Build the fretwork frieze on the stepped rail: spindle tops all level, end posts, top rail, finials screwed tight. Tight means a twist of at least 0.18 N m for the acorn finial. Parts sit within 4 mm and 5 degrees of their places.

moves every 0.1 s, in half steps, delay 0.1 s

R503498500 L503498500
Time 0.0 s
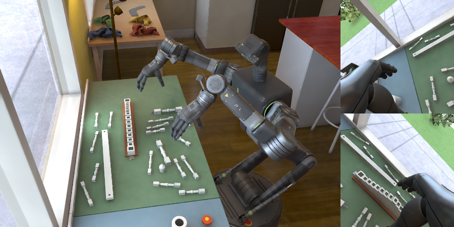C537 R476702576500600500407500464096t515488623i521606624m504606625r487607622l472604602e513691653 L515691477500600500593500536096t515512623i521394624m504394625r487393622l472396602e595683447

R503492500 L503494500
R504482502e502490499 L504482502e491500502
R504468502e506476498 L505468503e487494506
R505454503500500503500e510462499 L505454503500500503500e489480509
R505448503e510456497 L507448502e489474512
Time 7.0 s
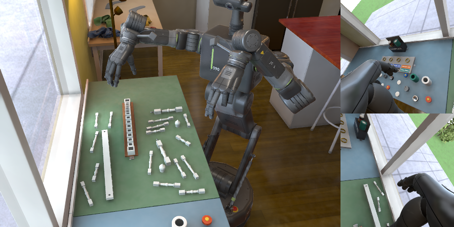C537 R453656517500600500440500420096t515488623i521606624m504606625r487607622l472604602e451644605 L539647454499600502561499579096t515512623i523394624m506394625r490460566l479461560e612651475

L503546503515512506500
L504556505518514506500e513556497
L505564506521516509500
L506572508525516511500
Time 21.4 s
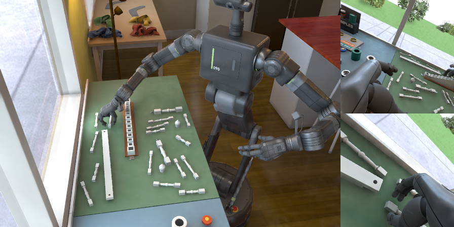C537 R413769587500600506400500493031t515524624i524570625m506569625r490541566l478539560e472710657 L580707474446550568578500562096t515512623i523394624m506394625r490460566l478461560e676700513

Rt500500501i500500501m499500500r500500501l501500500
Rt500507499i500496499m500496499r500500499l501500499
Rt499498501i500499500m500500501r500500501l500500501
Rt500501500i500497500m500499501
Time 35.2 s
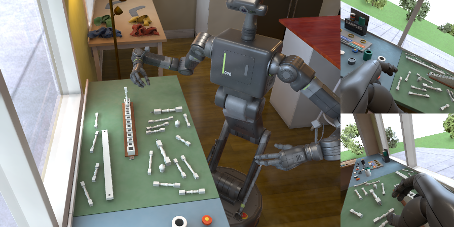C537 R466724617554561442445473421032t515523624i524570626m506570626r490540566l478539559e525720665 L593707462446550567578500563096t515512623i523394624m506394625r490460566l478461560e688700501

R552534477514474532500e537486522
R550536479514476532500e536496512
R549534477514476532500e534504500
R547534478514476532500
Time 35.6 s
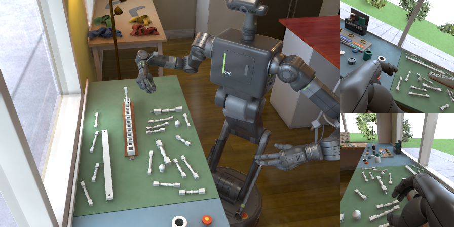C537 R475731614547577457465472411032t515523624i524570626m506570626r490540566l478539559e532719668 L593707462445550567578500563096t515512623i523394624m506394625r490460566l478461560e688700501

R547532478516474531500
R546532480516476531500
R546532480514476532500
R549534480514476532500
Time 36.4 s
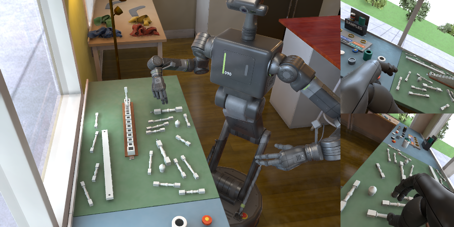C537 R493745608518597485505483402032t515523624i524570626m506570626r490540566l478539559e547720667 L593707462445550567578500563096t515512623i523394624m506394625r490460566l478461560e688700501

R537552485515476530500
R527564488513478528500
R515562493510482521500
R506546498507488515500
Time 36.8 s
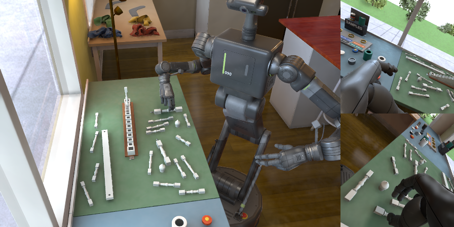C537 R499755605500600495523495403032t515523624i524570626m506570626r490540566l478539559e556719666 L593707462445550567578500563096t515512623i523394624m506394625r490460566l478461560e688700501

R500526500
hold
hold
hold
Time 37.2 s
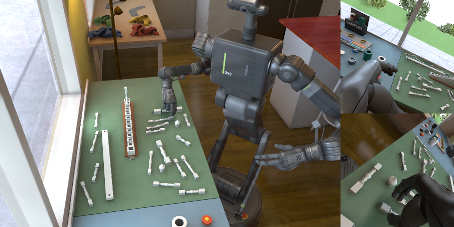C537 R500761605493600498528500404032t515523624i524570626m506570626r490540566l478539559e559719665 L593707462445550567578500563096t515512623i523394624m506394625r490460566l478461560e688700501

hold
hold
R496500498
hold
hold
R497500500
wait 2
R499508498
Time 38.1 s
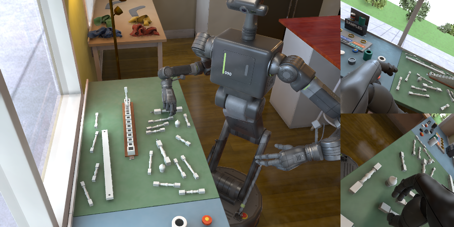C537 R500761605494600498528500404032t515523624i524570626m506570626r490540566l478539559e558720665 L593707462445550567578500563096t515512623i523394624m506394625r490460566l478461560e688700501

R499516498e502494506
R500528497498498501500e499488514
R499534498e499488514
R499536498e499492508
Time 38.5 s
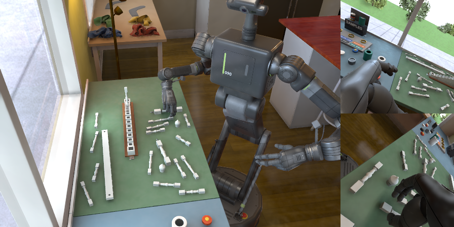C537 R500764604493600498528500404032t515523624i524570626m506570626r490540566l478539559e558719666 L593707462445550567578500563096t515512623i523394624m506394625r490460566l478461560e688700501

R497532500t500504500i500497500m500497500e498492507
R499526498t500506499i499496499m500497499r500500499
R499520498t500502500i500498500r499500500
R499512498t500505499i499497499m500497499
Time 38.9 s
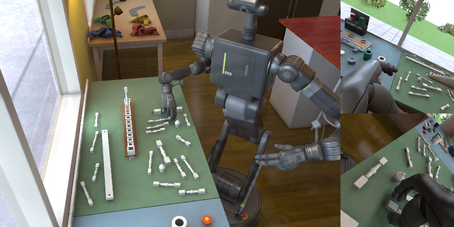C537 R500770604493600498529500404027t515526624i524567625m506568625r490540566l478539559e558717668 L593707462445550567578500563096t515512623i523394624m506394625r490460566l478461560e688700501

R497504500t501511498i499494499m500494499r500500497l501501498
Rt500501500i500499500m500499500r501500500l501500500
Ri501500501m500500501r500500501
Rt499499502i501498501m500497501
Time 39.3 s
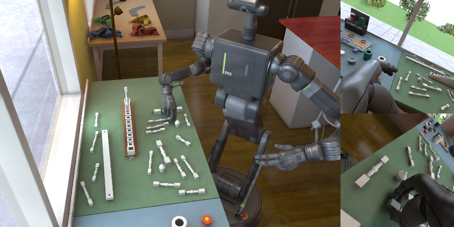C537 R500772604493600498529500404015t516533623i523563625m506564624r490540564l479539558e558718667 L593707462445550567578500563096t515512623i523394624m506394625r490460566l478461560e688700501

Rt500502501i500496500
Rt500504500i500494500m500495500
Rt500506500i500494500m500495500
Rt500501500i500499500m500495500
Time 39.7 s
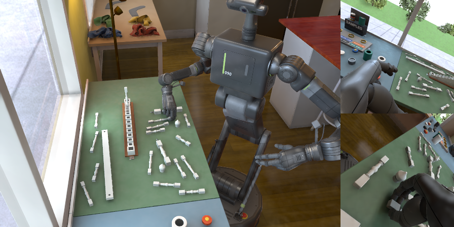C537 R500772604493600498529500404014t515532625i524561626m506561625r490540566l479539559e558718667 L593707462445550567578500563096t515512623i523394624m506394625r490460566l478461560e688700501

Rt501506498i499497499m500498499
Rt501515495i498493497m499495497r500501498l500501498
Rt502523491i498490496m499491495r500500497l500500497
Rt502523492i498489496m499490495r500500497l501500497
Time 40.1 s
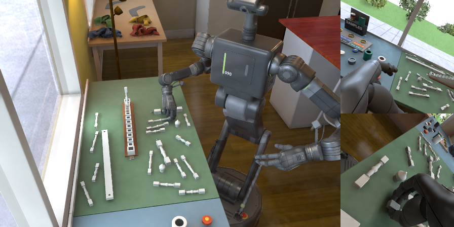C537 R500772604493600498529500404011t515533624i524559626m506559626r490540566l479539559e558718667 L593707462445550567578500563096t515512623i523394624m506394625r490460566l478461560e688700501

R499498498t503523492i498488496m500489495r500500497l501501498
R499486498t503522492r500500497l501501498
R497470500r500500497l500500498
R493442504499504496500r500500497l500500498
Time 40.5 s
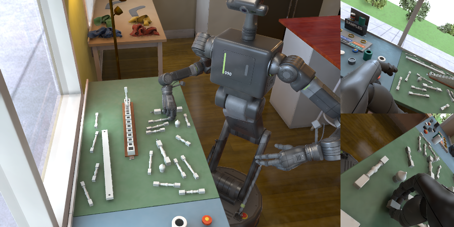C537 R500771604493600498529500404010t515534624i524559626m507559625r490540562l479540555e558718667 L593707462445550567578500563096t515512623i523394624m506394625r490460566l478461560e688700501

R489424509495508491500
R480422517489516483500r500501497l500501498
R473434523485520476500
R467446526481524471500
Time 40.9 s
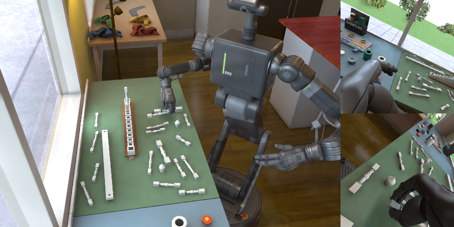C537 R499759606497600495524496403010t515534624i524559626m507559625r490540558l479540553e555715671 L593707462445550567578500563096t515512623i523394624m506394625r490460566l478461560e688700501

R465450527481526471500m498489495r500501499l500501499
R465452527481526471500
R466454528483526470500
R468454527481526469500r500501499
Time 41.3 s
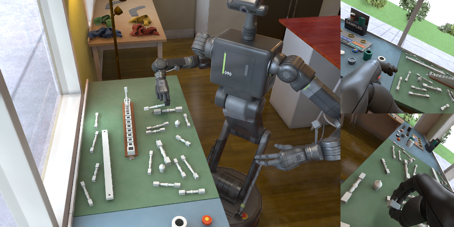C537 R494749610514597482506481402010t515534624i524559626m506559625r490541557l478542551e552714672 L593707462445550567578500563096t515512623i523394624m506394625r490460566l478461560e688700501

R468456527481526469500
R469456526481526471500
R468456527481526471500
R471456527481526471500
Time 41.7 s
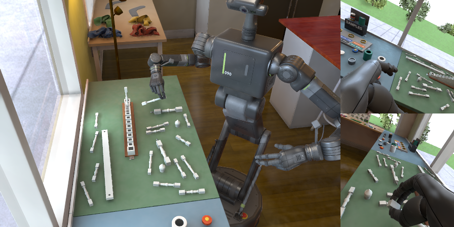C537 R489740615528590467485470406010t515534624i524559626m506559625r490542556l478542551e548713674 L593707462445550567578500563096t515512623i523394624m506394625r490460566l478461560e688700501

R471456527483526470500
R471456527483526470500
R468458527481524471500
R462462527481526471500
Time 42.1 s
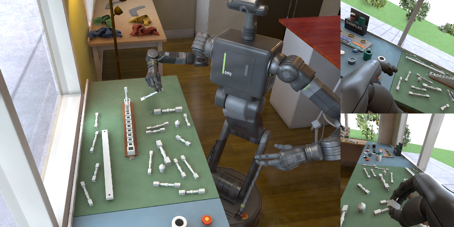C537 R484731620537579451463465414010t515534624i524559626m506559625r490542556l478542551e547712675 L593707462445550567578500563096t515512623i523394624m506394625r490460566l478461560e688700501

R458466525481526471500
R453470524483526470500
R448474523481526471500
R441480523481526471500
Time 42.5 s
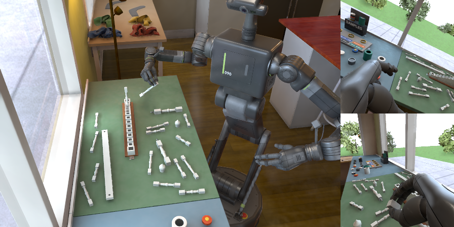C537 R477724624542565436443464426010t515534624i524559626m506559625r490542556l478542551e544711675 L593707462445550567578500563096t515512623i523394624m506394625r490460566l478461560e688700501

R437484522481526471500
R433490520481524471500
R429496518483526470500
R426500518483526470500
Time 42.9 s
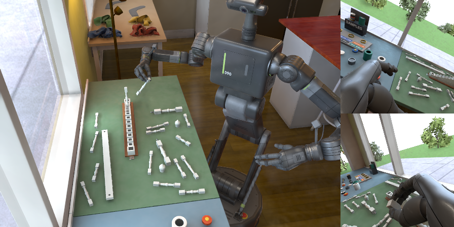C537 R465720628540548422426468441010t515534624i524559626m506559625r490542556l478542551e538712675 L593707462445550567578500563096t515512623i523394624m506394625r490460566l478461560e688700501

R423500518483526470500t501522491r499501500
R423500518481526471500
R422502516481526471500
R425502516481526471500
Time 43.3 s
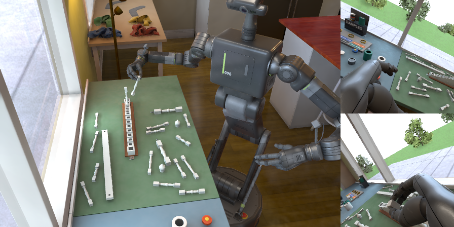C537 R451720631534531411412478458010t514534624i523559626m506559625r490543556l478542551e531713673 L593707462445550567578500563096t515512623i523394624m506394625r490460566l478461560e688700501

R425504514481526471500e469498495
R438516500482526473500
R454530486485524473500
R478534477489518481500
